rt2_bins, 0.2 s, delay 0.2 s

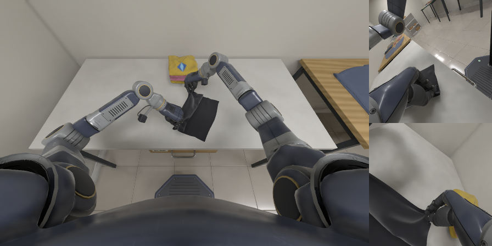R 630 -38 871, -1 0 -100, 35 94 0, 0, tips 15 41 125, 23 51 126, 7 51 126, -12 47 122, -28 49 110. L 398 44 870, -2 -4 -100, 22 97 -4, 0, tips 12 -44 122, 22 -48 125, 2 -50 126, -13 -47 122, -27 -49 109. Base. Head 0 60. Camera 101 0 1415, 50 0 -87, 0 -100 0

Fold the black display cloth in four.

0 129 137 123 128 127 130 255 128 128 128 128 128 128 128 128 128 128 128 128 128 128 128 128 134 123 129 127 130 255 128 128 128 128 128 128 128 128 128 128 128 128 128 128 128 128 128 128 128 128
